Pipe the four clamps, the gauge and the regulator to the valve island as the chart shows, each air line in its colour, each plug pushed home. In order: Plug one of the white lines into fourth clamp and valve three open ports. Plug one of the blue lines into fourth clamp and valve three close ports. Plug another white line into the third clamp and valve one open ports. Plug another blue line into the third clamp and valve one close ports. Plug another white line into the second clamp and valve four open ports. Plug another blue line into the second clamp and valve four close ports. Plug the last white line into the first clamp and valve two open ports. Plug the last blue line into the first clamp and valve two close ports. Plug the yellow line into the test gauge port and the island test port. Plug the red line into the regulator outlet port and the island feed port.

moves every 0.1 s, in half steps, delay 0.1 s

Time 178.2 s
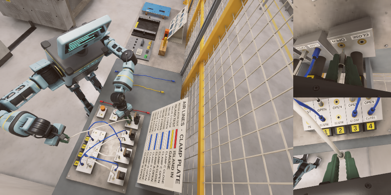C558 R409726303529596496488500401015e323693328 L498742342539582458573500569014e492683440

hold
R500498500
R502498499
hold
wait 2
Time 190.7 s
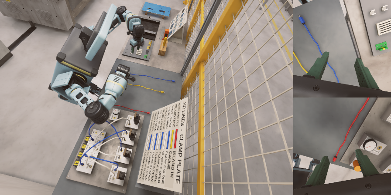C558 R475722394482598492543500410058e458672327 L501716499493600506570501571057e469673565

B509492559
B508493550
B507495541
B505496531
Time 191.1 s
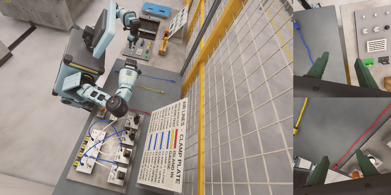C558 R487722407484598489558500419058e482672337 L494716515492600504556501583057e450673573

B503497520
B501499509
hold
hold
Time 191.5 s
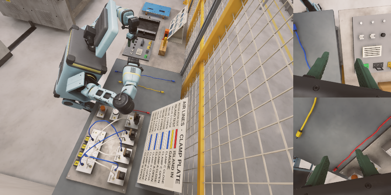C558 R491722412485598488564500423058e491672342 L490716520492600504551501586057e443673576

hold
hold
R520504508495480504500 L494506489501496504500
R541508519490456508500 L485512478505492509500
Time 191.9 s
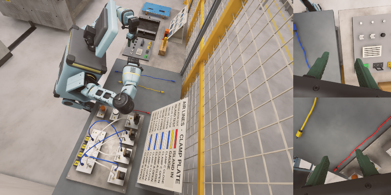C558 R491722412485598488565500424058e490672342 L490716520492600504550501586057e443673576

R563514532485434512500e542510578 L477518468507488514500
R578516537480420514500e534486598 L472522459509484518500
R586518541476412509500e521464609 L468526454510482520500
R590516541474408505500e508456608 L467526450508482521500
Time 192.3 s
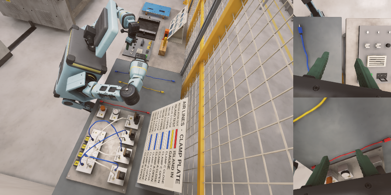C558 R503725418486595472591501458058e498672357 L486719514482598508543500590057e449672571

R594518542473408502500e506474602 L464528449506482523500
R598518545473410495500e508498585 L464530449507480525500
R601522548475408490500e508510567 L465530445507480525500
R605522548476410488500e506512555 L461534442506480528500
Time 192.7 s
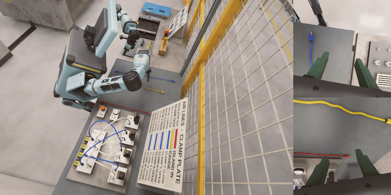C558 R525730428515586452595501531058e500668379 L477726502463592511528500596057e457671564

R613524552477414485500e505514541 L458538439505480530500
R619528556480420482500 L457542437506482532500
R625534560486430480500 L461544442506486532500
R632540562490440478500 L464544449503492531500
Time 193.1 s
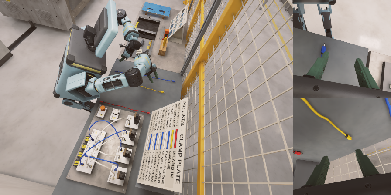C558 R550735439552575459560501580058e502671389 L468735489442581509515500599057e467675555

R639544564492448479500 L469542458502496527500
R640544567493454481500 L473544463501498525500e534542464
R634544563496460482500 L476546469503498525500e531544463
R619540556497464482500 L479544472502500523500e528544466
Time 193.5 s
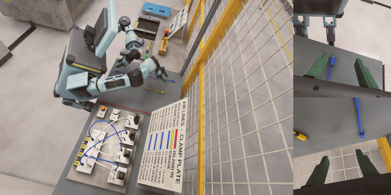C558 R579745452573564477529501596058e505684398 L461744480426567509512500599057e475684546

R591532543499472485500 L483534478501500519500
R561518531501482491500 L490520485500500513500
R532506516 L493510494
R511504507501496497500
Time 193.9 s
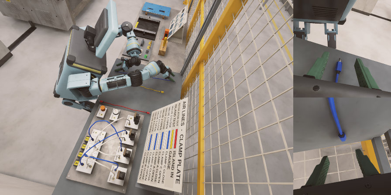C558 R596751459581558489513501599058e504697408 L458750476419557510512500599057e480692540

hold
hold
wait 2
R499500498
hold
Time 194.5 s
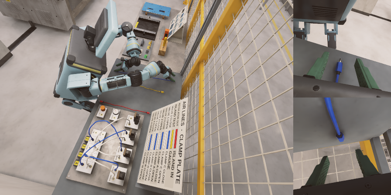C558 R597751459581558490512500599058e504698409 L458751476419557510512500599057e480693540

hold
hold
R501512504500500500470 L502516499500498500471
R501526508 L503530501
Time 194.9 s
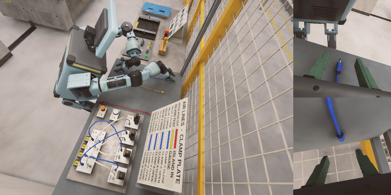C558 R597751459581557490512500599056e504698408 L458751476419558510512500599056e480692540

R501534508 L503538501
R501532504 L500536500
R500532500 L500532500
R500528500 L500528500
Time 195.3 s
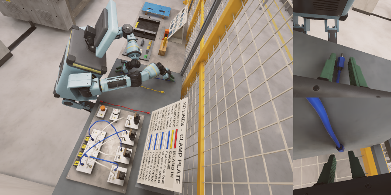C558 R597758460581558490512500599028e504703411 L458759476419557509511500599028e480697540

R500522500 L500522500
R500514500502500499472 L500514500500500500472e501502497
hold
R499506498500500500500
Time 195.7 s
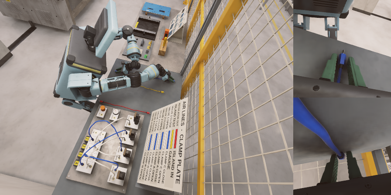C558 R597761461582557491512499599016e503706412 L458761476418557509511500599016e481699539

hold
hold
hold
R499496492499504503500 L500496504499502498500
R496482484500508504500e501476497 L498482511500504496500
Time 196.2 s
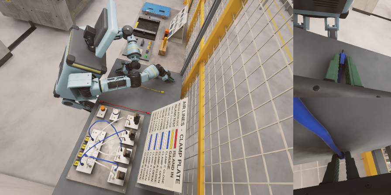C558 R597761460582557491512499599015e503706411 L458761476418557509511500599015e481699539

R493460475500512506500 L498460518499506492500
R489444466501516508500 L501442525498508490500
R481442449503524514500 L508434538498512488500
R471436434504534518500 L518428549496518484500
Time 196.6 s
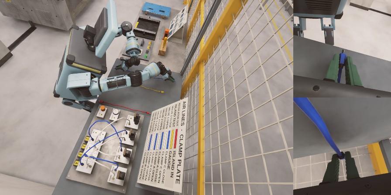C558 R595753454577561483522500598015e504699409 L459752481423562513516500599014e479693542

R451430407508548523500 L529424566496524478500e462434542
R430424385513562529500 L541420581493530470500e450428549
R415424376518570532500 L547420587490534467500e443440553
R408428378522572530500 L552422583487538466500e439452555
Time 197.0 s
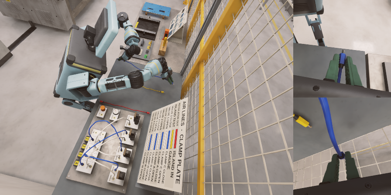C558 R583738434555575464556499583015e506686397 L466736496439576522534501594014e471679552

R403434387526574529500e489448408 L559428572485538465500e443464549
R394440398531576525500e485456401 L565434559483538466500e451476540
R381442414535580519500e477466385 L578438544479540467500e464486528
R368448425538580516500e467476369 L593444532477540468500e475494520
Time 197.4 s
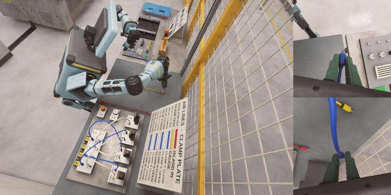C558 R561724412519591462591499542015e503675376 L479721510466591524559500581014e459671563

R360452439538576509500e454482364 L601450520474540469500e489500510
R362460451538574505500e444492367 L602458509473538474500e498506505
R376470471534566500500e443500387 L591470498476532477500
R395480488531558497500e445502409 L579480488478528480500
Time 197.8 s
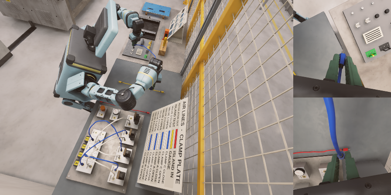C558 R532714400500599485599499489015e493671348 L500710513491599511579501561014e456671566

R408486498526552497500 L567484479477526483500
R418488503523548494500 L559490476478524487500
R437492504519538493500 L545492477483518489500
R456496503513526495500 L530496483488512492500
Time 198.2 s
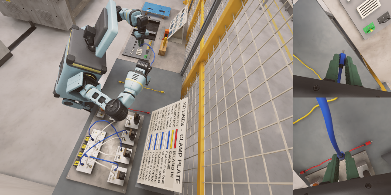C558 R513711400502600503589499454015e482672332 L513707508502600496589500545014e459673564

R478498504 L515498490494506496500
R494498502502504499500
R501500502
hold
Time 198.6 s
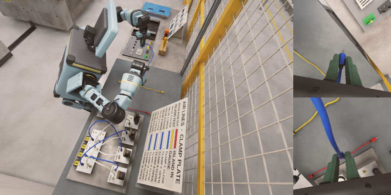C558 R509711401504600507585500447015e479673328 L516707506504600492591500542014e460674563

hold
B499501496
B498502487
B497503476
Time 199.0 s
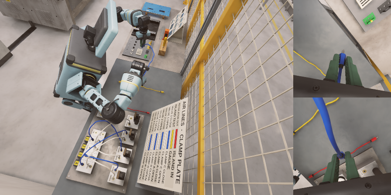C558 R509711400504600507584500446015e478673328 L516707506504600492591500541014e460674563

B495504466
B493505456
B492506447
B492507439
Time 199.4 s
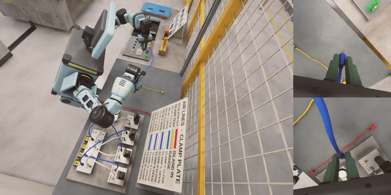C558 R502711391505600506579500439015e465673322 L520707496503600492595500533014e469674557

B491508432
B490509427
B489509423
B489510420
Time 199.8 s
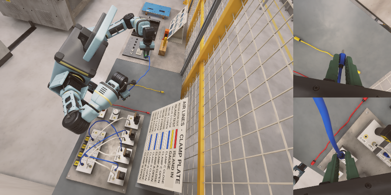C558 R483711372506600505563500422015e435673313 L523707470501600491599500511014e486674543

B489510419
B489510420
B489509422
B489509425
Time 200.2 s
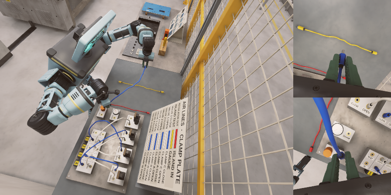C558 R461711358507600504545500411015e398673311 L521707446499600491599500489014e502674522

B490508430
B491508436
B492507444
B493506452
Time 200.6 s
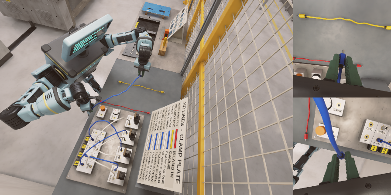C558 R435711349508600502523500403015e365673317 L513707420497600492594500467014e512674501

B495504461
B496503471
B498502482
hold
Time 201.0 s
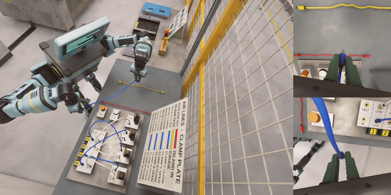C558 R422711347508600501513500401015e347673323 L507707409496600492590500457014e515674489

hold
hold
L500500500
hold
hold
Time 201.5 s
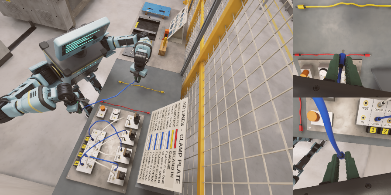C558 R422711346508600501512500401015e346673324 L507707408496600492590500456014e516674487

hold
R499502492 L495504481492488503500
R496506484501502497500 L488510455485476506500
R493512470500506496500 L480520422475458507500
R491516459500508494500 L474526396464444507500
